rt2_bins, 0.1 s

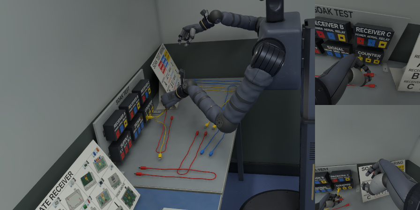R 535 -277 385, 41 52 -75, 89 -40 21, 13, tips 15 27 124, 15 66 126, 6 44 74, -10 40 66, -21 39 60. L 605 -96 114, 29 -60 -74, -90 -44 0, 0, tips 11 -36 125, 16 -57 127, 6 -45 63, -10 -42 56, -22 -42 51. Base. Camera -4 1568 953, 34 -84 -43, -94 -30 -15

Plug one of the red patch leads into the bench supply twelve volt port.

0 128 128 128 128 128 128 220 128 128 128 128 128 128 128 128 128 128 128 128 128 128 128 128 145 132 128 128 143 255 128 128 128 128 128 128 128 128 128 128 128 128 128 128 128 128 128 128
